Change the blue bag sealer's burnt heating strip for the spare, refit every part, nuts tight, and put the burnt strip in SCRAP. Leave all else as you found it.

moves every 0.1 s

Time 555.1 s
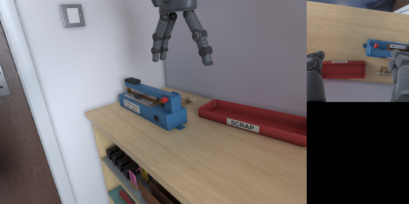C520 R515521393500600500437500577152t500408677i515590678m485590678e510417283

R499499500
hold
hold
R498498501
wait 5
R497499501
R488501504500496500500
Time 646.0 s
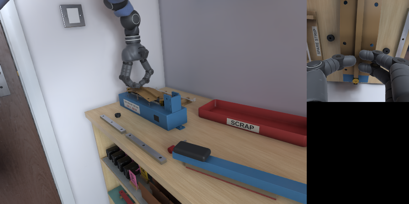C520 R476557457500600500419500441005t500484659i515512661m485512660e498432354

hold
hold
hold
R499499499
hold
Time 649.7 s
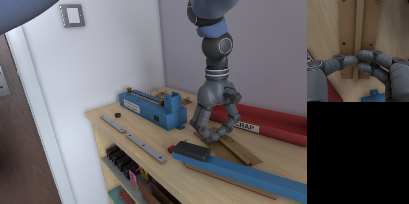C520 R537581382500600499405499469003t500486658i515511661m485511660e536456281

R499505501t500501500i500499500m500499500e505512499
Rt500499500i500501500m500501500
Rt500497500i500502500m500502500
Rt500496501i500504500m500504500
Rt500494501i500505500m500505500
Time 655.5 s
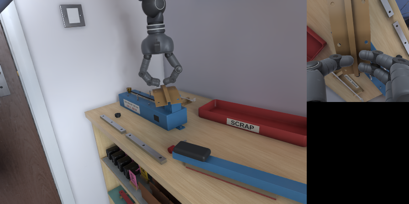C520 R500549427500600500400500507009t500479659i515511660m485511660e519437322

Ri500495500m500495500
Rt500503499i500499500m500500499
Rt500506498i500499499m500499499
Rt500507497i500498498m500498498
Rt500504499i500498499m500498500
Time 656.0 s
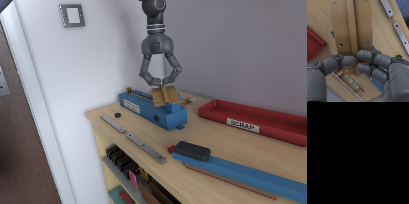C520 R500549427500600500400500507002t500483658i515508660m485508658e519437322

Rt500503499
Rt500503499i500497499m500499500
Rt500504498i500496498m500498499
Rt500505498i500495498
Rm500498500
Rm500498500
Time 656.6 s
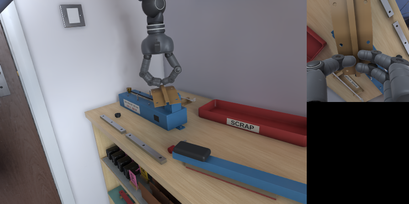C520 R500549427500600500400500507000t500484658i515509660m485505658e519437322

Ri500493497
Rt500505498
hold
R498498501
hold
hold
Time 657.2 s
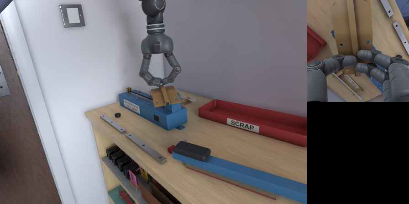C520 R499549427500600500400500507000t500485659i515509661m485504658e519437322

hold
R496489503500498500500
R492480508500496500500
R484481520500490500500
R476488531500484500500
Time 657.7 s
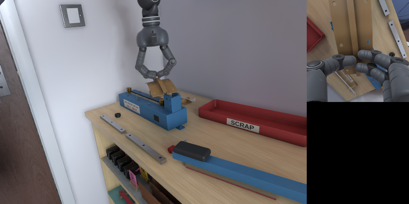C520 R494543433499600500400499496000t500485659i515509661m485504658e516434325

R472495537500482500500e481493536
R470499538501481500500e479495538
R470503538501480500500
R472509536501481500500
R477520530501485500500
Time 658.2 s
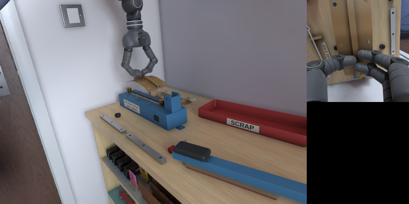C520 R479545453499600500408499461000t500485659i515509661m485504658e504432346

R483529521501489500500
R491530511
R496526503501498500500e506515509
R499514500
hold
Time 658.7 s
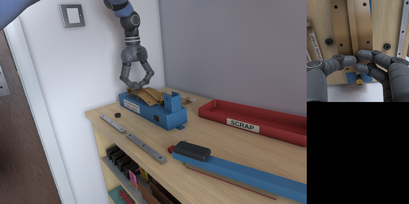C520 R476558457499600501411499454000t500485659i515509661m485504658e504439354

R498499500
hold
hold
R499501500
R499503500500501500500
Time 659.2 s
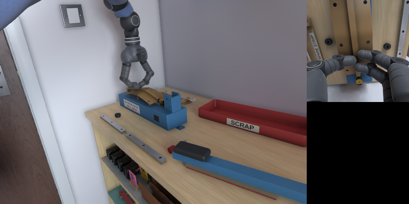C520 R475559457499600501411499454000t500485659i515509661m485504658e504439354

R499506500
R499508500
R499506500
hold
hold
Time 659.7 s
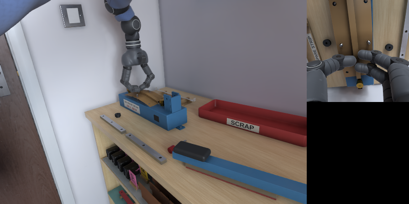C520 R476562457499600501411499455000t500485659i515509661m485504658e505441355

hold
R499501500
R499504500
R499506500
R499506500
